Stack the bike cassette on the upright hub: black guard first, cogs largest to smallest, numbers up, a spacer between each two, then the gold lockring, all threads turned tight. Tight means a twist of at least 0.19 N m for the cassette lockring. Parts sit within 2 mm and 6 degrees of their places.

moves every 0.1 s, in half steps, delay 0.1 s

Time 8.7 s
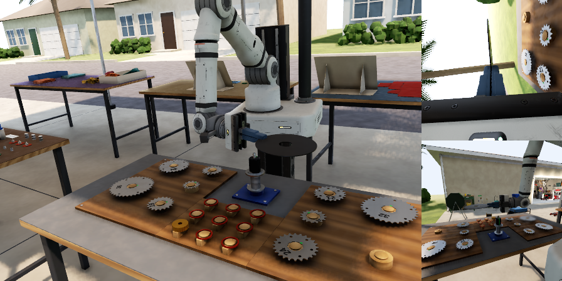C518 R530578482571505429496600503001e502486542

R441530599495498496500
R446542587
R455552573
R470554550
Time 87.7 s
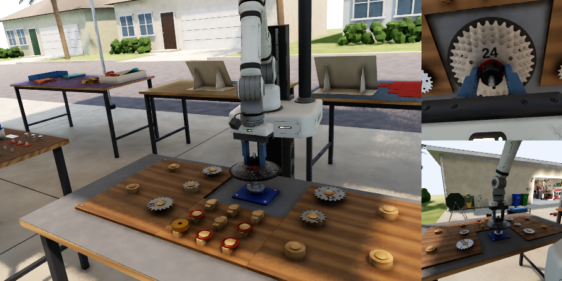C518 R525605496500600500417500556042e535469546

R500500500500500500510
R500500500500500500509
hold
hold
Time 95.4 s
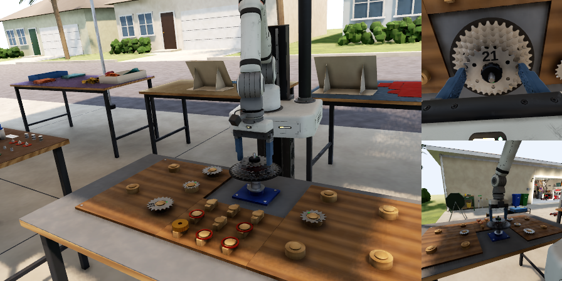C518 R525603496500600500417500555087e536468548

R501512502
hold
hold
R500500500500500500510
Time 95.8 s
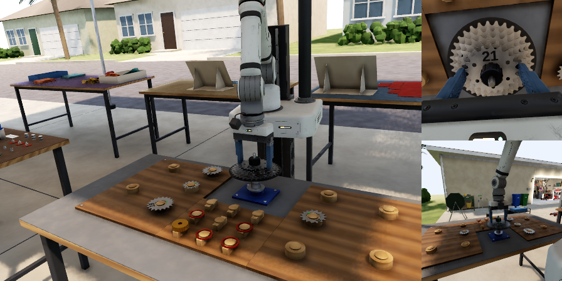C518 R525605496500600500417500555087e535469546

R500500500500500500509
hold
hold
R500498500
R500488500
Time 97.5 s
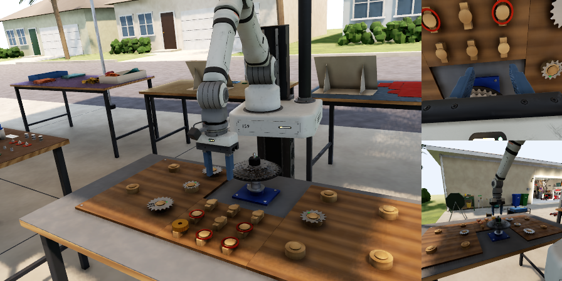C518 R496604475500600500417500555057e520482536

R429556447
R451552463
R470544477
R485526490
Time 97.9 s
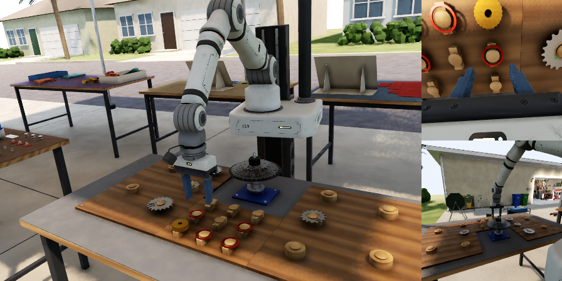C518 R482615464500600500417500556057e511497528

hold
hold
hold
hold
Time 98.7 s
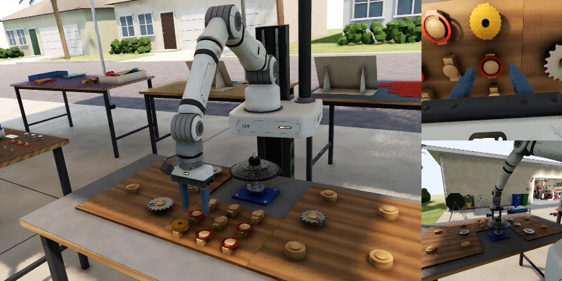C518 R480620463500600500417500556057e510501526

R500514500
hold
hold
R500498500500500500460
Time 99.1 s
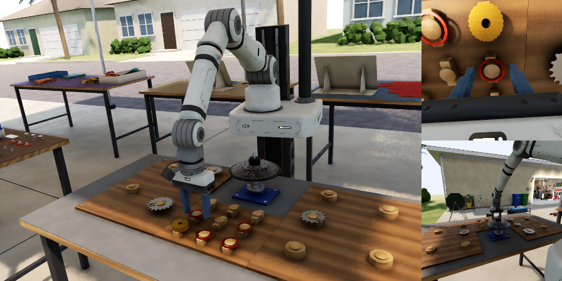C518 R480623462500600500417500556057e510503525

R500498500500500500460
R500500500500500500460
R500500500500500500460
R500500500500500500460
R500500500500500500490
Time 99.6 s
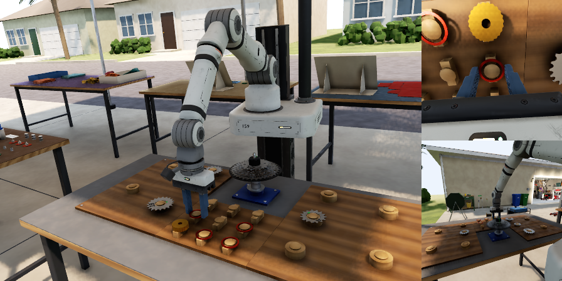C518 R480623462500600500417500556042e510503525

R500500500500500500490
R500500500500500500490
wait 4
R500492500
R501480502
R505454504
R512432510
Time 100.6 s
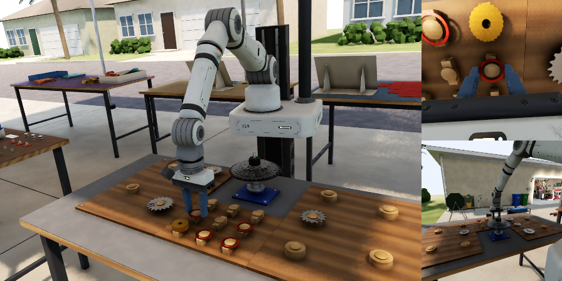C518 R480622462500600500417500556042e510502525

R529414521
R545408535
R564414548
R575426557
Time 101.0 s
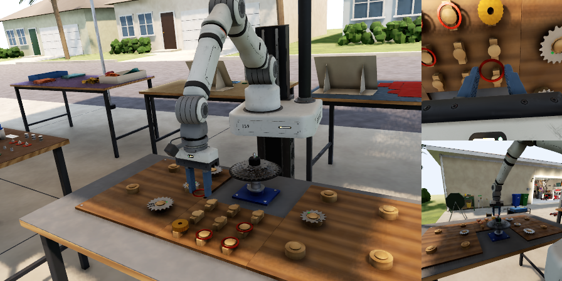C518 R486606466500600499417500556042e515489532

R585442564
R589454566
R594466571
R594476571
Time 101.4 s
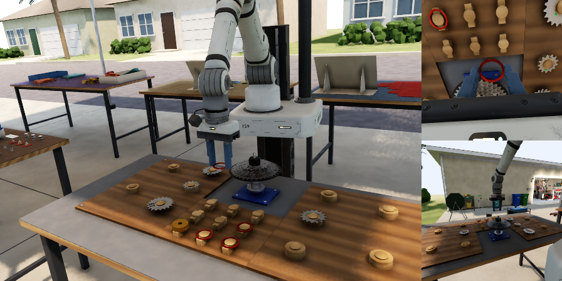C518 R502594478499600499417500556042e525474543

R592488567
R583500563
R564512548
R541520530
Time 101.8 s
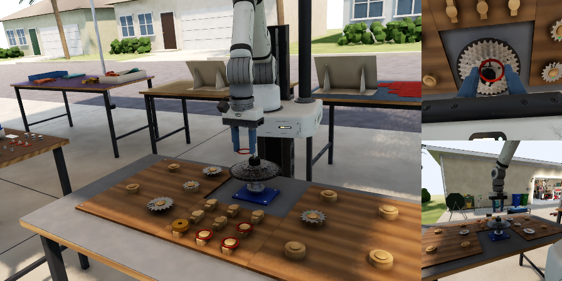C518 R520591492499600499417500556042e535464553

R519516515
R507508505
hold
hold
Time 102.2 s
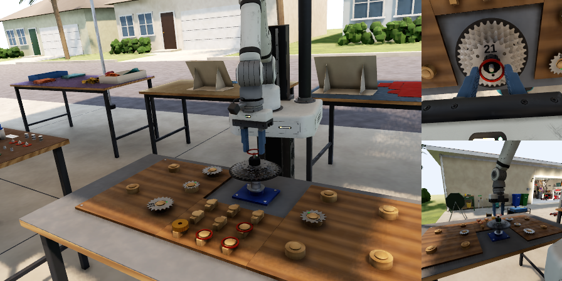C518 R525594496500600500417500556042e537464553

hold
R498510501
R501518502
R501522502
R501520502
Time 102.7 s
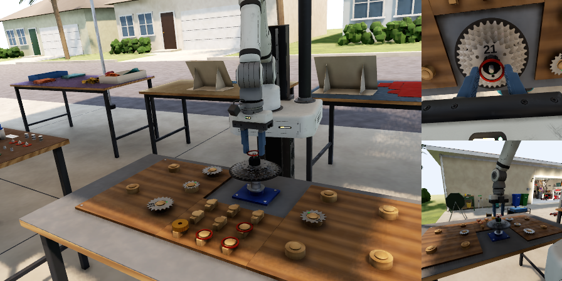C518 R525596496500600500417500556042e537465552

R501516502
R500514500
R500516500
R500518500
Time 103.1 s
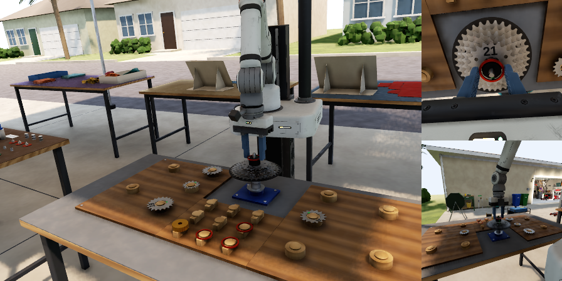C518 R525599496500600500417500556042e536466550

R500520500
R500518500
R500512500
hold
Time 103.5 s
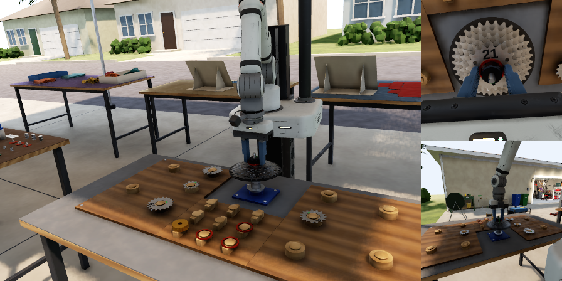C518 R525603496500600500417500556042e536468547

hold
R501502502500500500510
R501500502500500500509
hold
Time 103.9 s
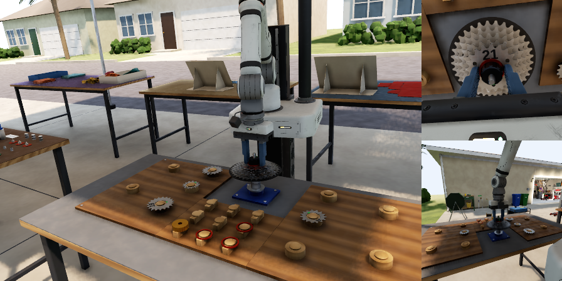C518 R525604496500600500417500556042e536468547

R498502501
R498494501
R500484500
R500468500
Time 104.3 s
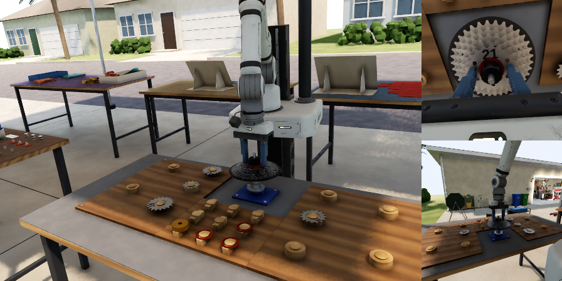C518 R525603496500600500417500556051e536468547

R500456500
R479458495500504500540
R444474489500510500540
R413494480500518500540
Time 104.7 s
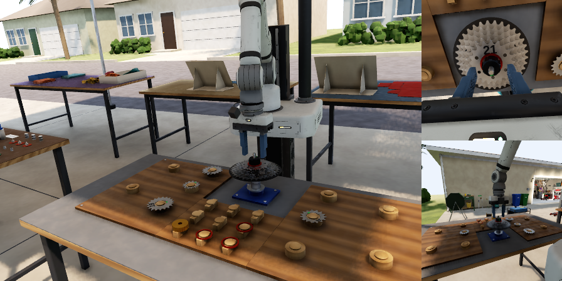C518 R524596496500600500418500557051e536465552

R396510478500526500540
R391520478500530500500
R392524480500532500500
R392526480500534500500
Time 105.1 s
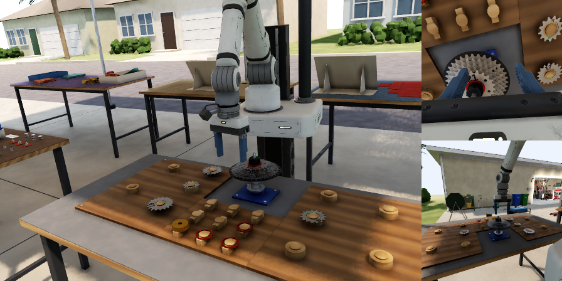C518 R505597492500600500428500569083e526469549

R394528479500534500500
R393532477501534502500
R394534479501534502500
R394536479500534500500
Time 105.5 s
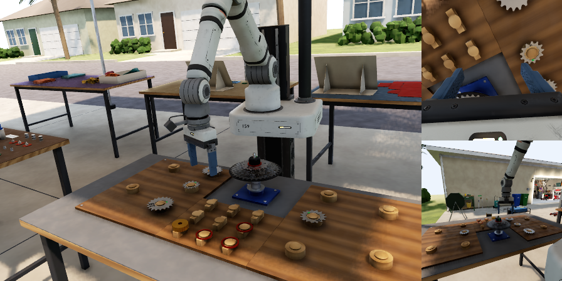C518 R484602488501600500446500584096e514477544

R397538480498532501500
R402542481498530501500
R412544483499524503500
R432544486501516502500
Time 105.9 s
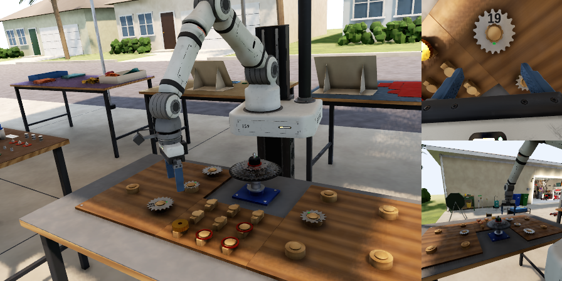C518 R463610483501600500466500594096e502489539

R454540490
R477528494
R490514498
hold
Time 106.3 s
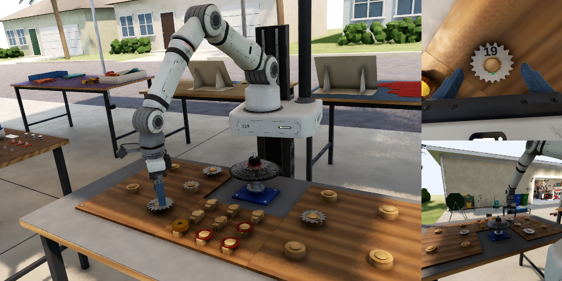C518 R453618481500600501473499596096e495499536

hold
hold
R503510501498498501500
R504520503
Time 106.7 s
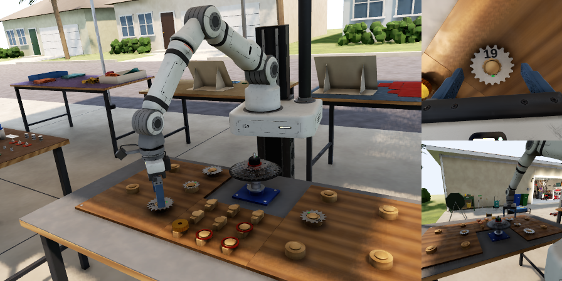C518 R452619481500600500473500596096e495499536

R504526503500498500500
R501522502
R500514500
hold
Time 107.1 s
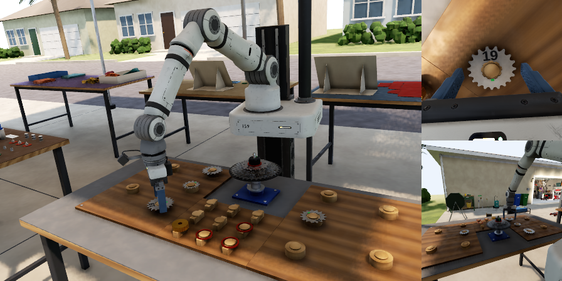C518 R453623481500600500472500596096e494501535

hold
R500498500500500500460
R500500500500500500460
R500500500500500500460
R501500502500500500460
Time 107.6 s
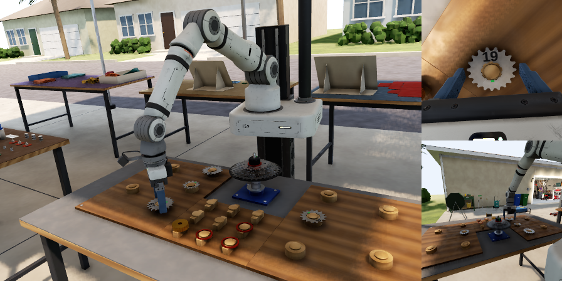C518 R453624481500600500472500596086e494502535

R501498502500500500460
R500498500500500500490
R500500500500500500490
R500500500500500500490
hold
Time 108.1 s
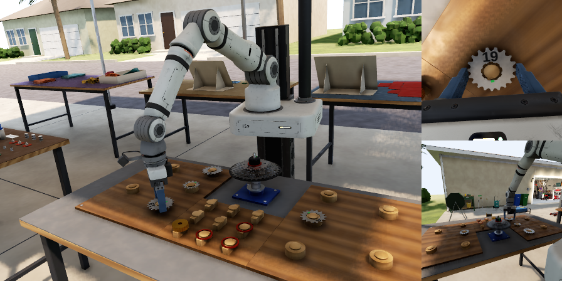C518 R453624481500600500472500596079e494502535

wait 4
R500492500
R500480500
R505458502500496500500
R515440503500492500500
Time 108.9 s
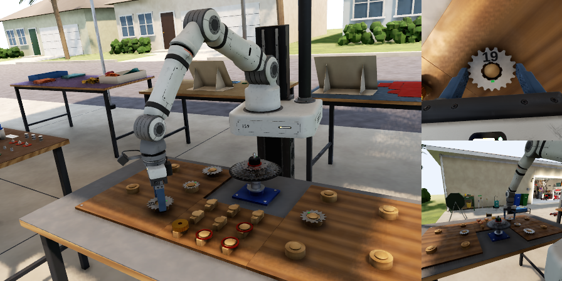C518 R453622481500600500472500596079e494501535

R535422506500484500500
R556418511500478500500
R575422515500472500500
R588434517500470500500
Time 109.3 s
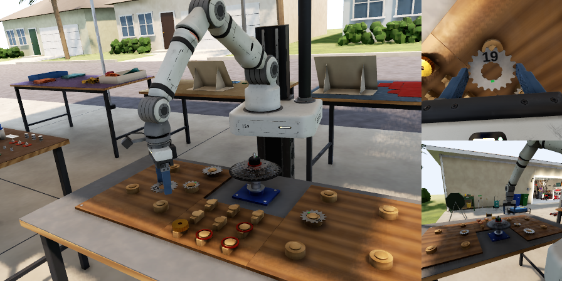C518 R459608483499600500462500593079e500490540

R596446519501470497500
R601456519501470497500
R603464520502470499500
R606470521500470500500
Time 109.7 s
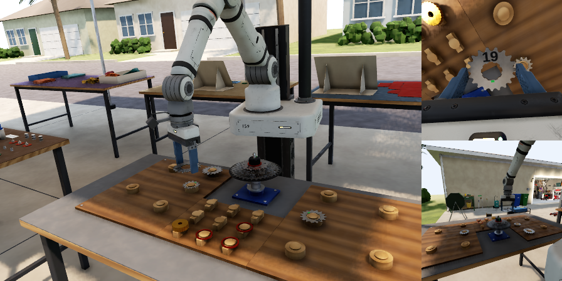C518 R478597486500600500444500583079e512477546

R609474522500472500500
R609480522500472500500
R609486522502470499500
R609492522501472497500
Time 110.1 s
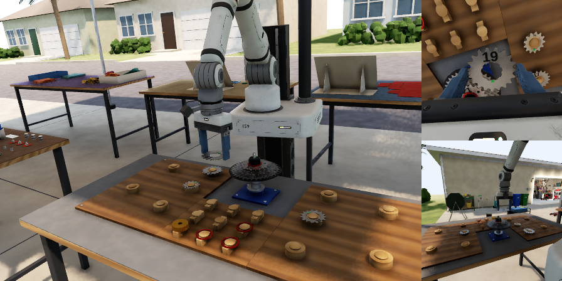C518 R499592491499600500429500570079e525468551

R602500521501478497500
R591506518500484500500
R567514512
R545518508
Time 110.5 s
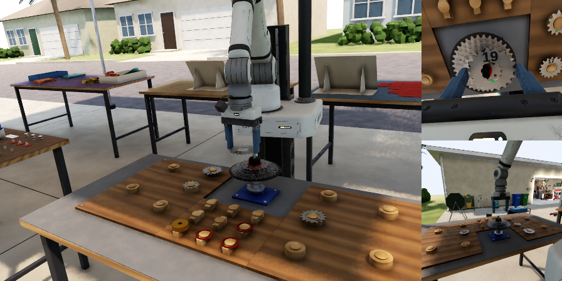C518 R519592495500600500418500557079e534464554

R521516505
hold
hold
hold
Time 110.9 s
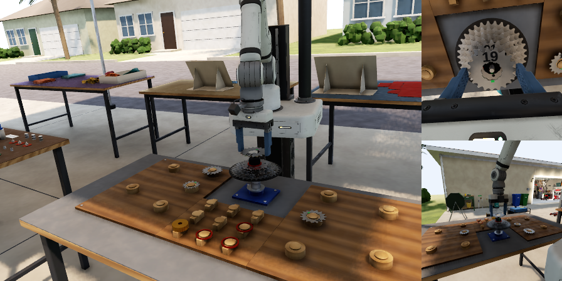C518 R525595496500600500417500556079e537464553

hold
R501514502500498500500
R501528502500496500500
R501532502
R500524500
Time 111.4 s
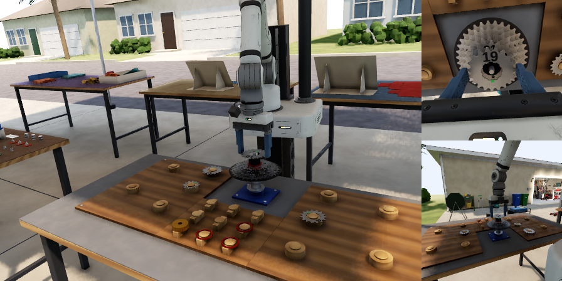C518 R525597496500600500417500555079e537465551

R501518502
R501516502
R500516500
R500514500
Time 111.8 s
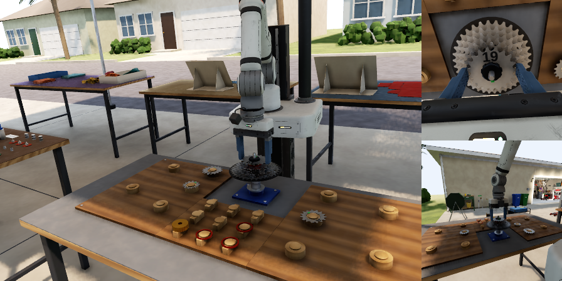C518 R525602496500600500417500555079e536467548

R498508501
hold
hold
hold
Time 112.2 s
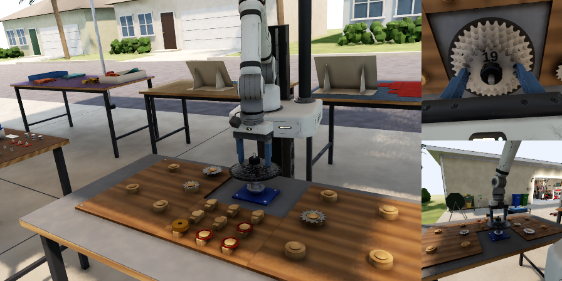C518 R525604496500600500417500555079e536468547

R500500500500500500510
R500500500500500500509
hold
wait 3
R501494502
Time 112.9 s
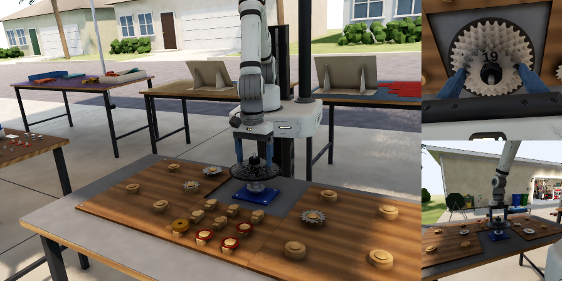C518 R525604496500600500417500555088e536468547

R501482502
R500468500
R500458500
R495462482500500500469
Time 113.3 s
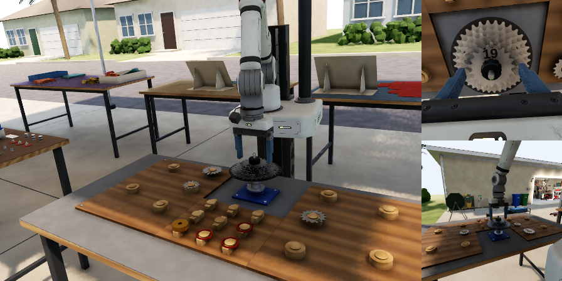C518 R525599496500600500417500555088e536467549

R487476450
R480496420
R477514404
R476526402
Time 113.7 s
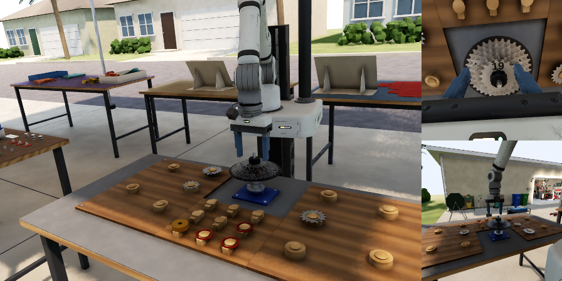C518 R523596485500600500417500555069e536468548

R474532403
R475536405499502498500
R475538405
R477540406
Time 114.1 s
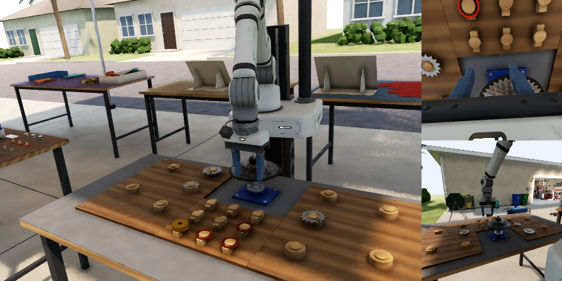C518 R518602466501600501417500556057e532480534

R478544407498500501500
R480546415
R481548426
R485546442
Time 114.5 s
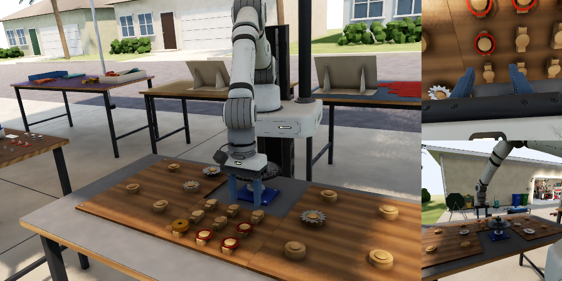C518 R513611448500600501417500556057e529496522

R489542463
R494528480
R499512494
hold
